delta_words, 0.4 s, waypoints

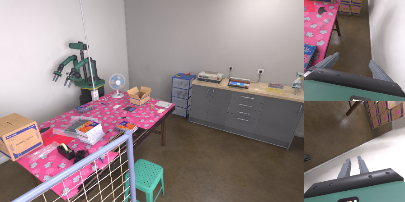R -1557 795 2542, -36 79 -50, -47 -61 -64, 26. L -1283 822 2366, -35 82 -45, -79 0 62, 110. Base. Camera 1865, 0 41 91, 100 0 0

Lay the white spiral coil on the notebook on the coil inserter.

R right 1 tipaway 0 L right 1 tipaway 0 B620507512
